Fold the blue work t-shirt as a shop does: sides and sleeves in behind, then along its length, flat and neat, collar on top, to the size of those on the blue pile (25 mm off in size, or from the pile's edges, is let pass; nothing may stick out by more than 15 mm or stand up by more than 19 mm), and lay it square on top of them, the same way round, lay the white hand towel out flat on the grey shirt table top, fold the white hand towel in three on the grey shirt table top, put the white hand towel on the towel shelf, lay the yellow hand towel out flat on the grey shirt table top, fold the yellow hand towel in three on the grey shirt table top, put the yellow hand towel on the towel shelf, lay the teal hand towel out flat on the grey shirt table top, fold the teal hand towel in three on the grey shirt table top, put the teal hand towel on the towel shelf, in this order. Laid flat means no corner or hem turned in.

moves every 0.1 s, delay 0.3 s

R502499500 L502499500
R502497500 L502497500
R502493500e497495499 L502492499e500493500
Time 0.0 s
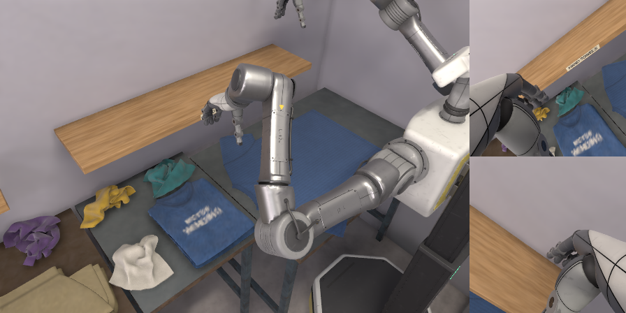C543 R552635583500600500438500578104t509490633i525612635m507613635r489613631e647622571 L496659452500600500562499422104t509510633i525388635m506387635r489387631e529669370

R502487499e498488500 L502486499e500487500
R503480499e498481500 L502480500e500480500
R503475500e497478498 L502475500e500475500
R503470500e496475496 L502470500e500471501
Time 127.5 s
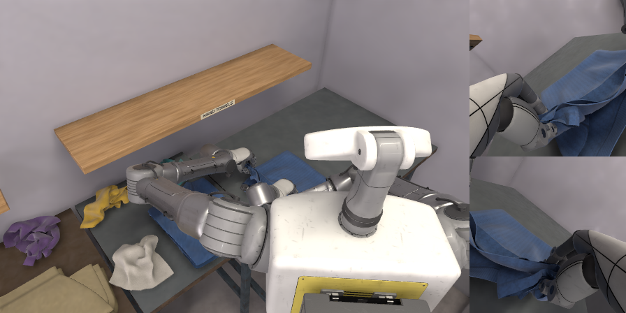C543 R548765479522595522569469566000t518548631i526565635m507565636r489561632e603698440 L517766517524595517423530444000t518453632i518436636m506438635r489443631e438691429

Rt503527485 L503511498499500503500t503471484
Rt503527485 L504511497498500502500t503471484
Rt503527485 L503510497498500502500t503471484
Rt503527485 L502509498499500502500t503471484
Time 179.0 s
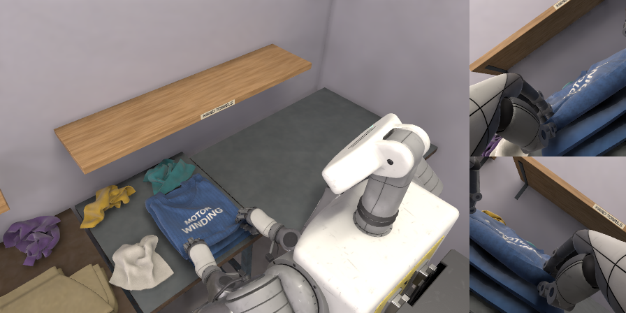C543 R507773455452575545446434553004t518545632i523565635m507565636r488561633e604714472 L468773428466576556539565435001t519452630i524434635m507435635r489437632e441720322

Rt503529485r501492496 L501500499t502476487
R502501500t503530485i493479491m498486494 L501500498t502476487
R505501498t503530485 L503500496t502476487
R507501496t503530485i493478491r500494497 L505500494t502476487i498523491
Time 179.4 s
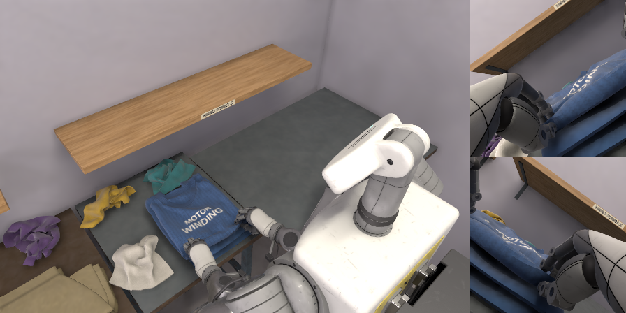C543 R507773456452575545446434553004t518545632i530563635m508565636r488561632e604714472 L468773428466576556539565435001t519452630i524434635m507435635r489438632e441720322

R508501494t503530485 L508499492t502476487
R508500494t503530484 L509499490t502475487m499512495
R508500494t503531484i495477490m500485493 L509499490t502475487
R507500494t503531484 L509499490t502475487r500504499
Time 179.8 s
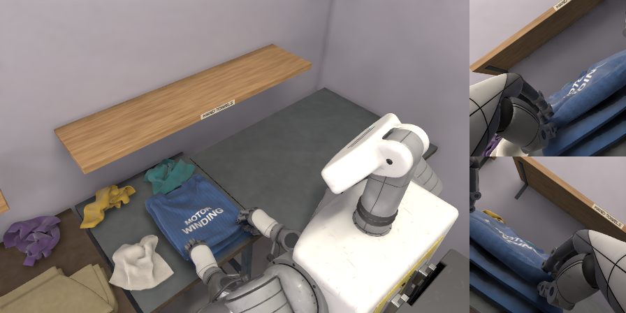C543 R509773454452575545446434553004t518544632i526564636m506565636r489559631e606715471 L470773426466576556539565435002t518452630i524434636m507435635r489437632e442721321

R508500494t503531484 L509499491t502475487e502502499
R509500493t504531484 L509500491t502475487e502502499
R509500493t504531484 L508500491t502474487e502503498
R508500493t504531484 L508500491t502474487e503503496
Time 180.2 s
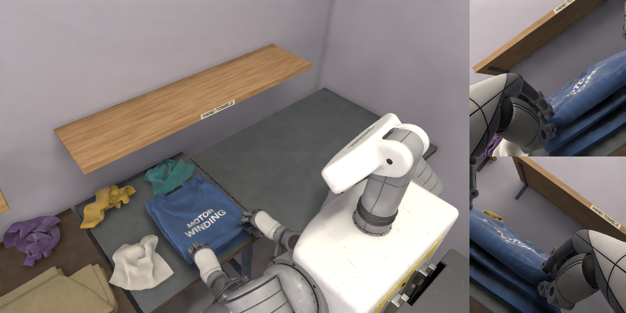C543 R511773452452575545446434553004t518544632i526564636m506565636r489559631e608716471 L473773422466576556540565435001t518452631i524434636m506435635r489438632e443722319

R508500494t504531484 L507500491t502474487e503503497
R508500494t504531484 L508499492t503474486i497524490e503503498
R506500495t504531484r500496499 L507499493t503474486m500513495r500504499e503503498
R504500497t504531484i495476490 L505499495t503474486e502501499
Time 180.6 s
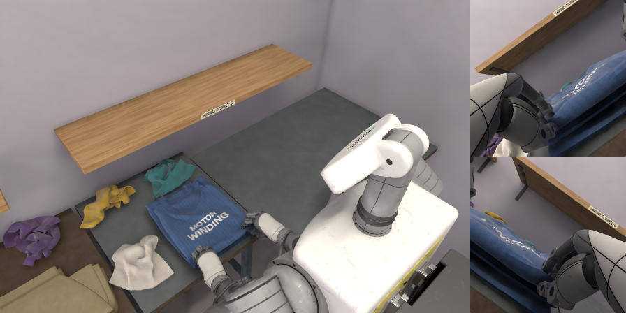C543 R514773450452575545446434553004t518545632i526564636m507564636r489558631e609716470 L476773419466576555540565435001t518452631i525433636m506435635r489438632e444723317

Rt504531484 Lt503474486
Rt504531484r500496498 L501500498t503474486
R501499499t504531484m500488494 Lt503474486
Rt504531484r500497499 Lt503473486
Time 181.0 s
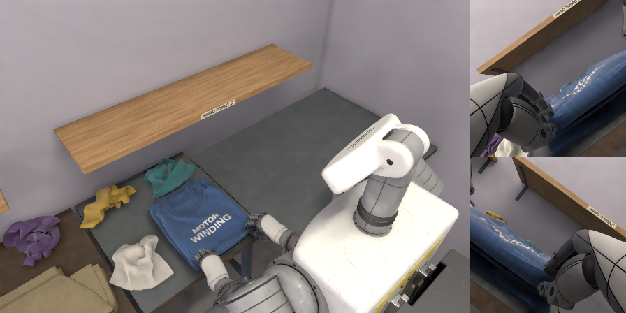C543 R516773448452575545446434553003t518544632i517564636m506563636r489557631e610717469 L478773417466576556539565435001t518452631i524434636m506436636r489439632e444724316

Rt504531484 Lt503473486
Rt504531484 Lt503473486
Rt504531484 Lt503473486i498525490
Rt504531484r500497499 L499500499t503473486r500504499
Rt504531484 Lt503473486m499513494
Rt504531484 Lt503472485m499514493
Rt504531484r500497499 Lt503471484
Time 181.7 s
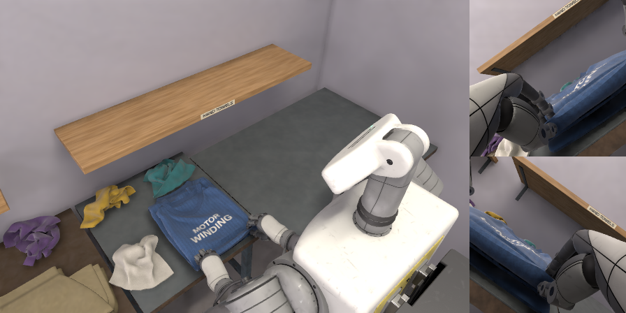C543 R516773448452575545446434553003t518544632i518564636m506562636r489556630e610717469 L478773417466576555540565435001t518452632i528435636m507435636r488439633e444724316

Rt504531484 Lt503471484
Rt504531484 Lt503471485
Rt504531484r500496499 L501499499t503471485
R501500499t504531484 L503499497t503471485
R502500498t504531484 L504499496t503471484
R503499497t504531484 L504500495t503471484
R503499497499500499500t503530485 L504500495t503472485i493522491m500513494
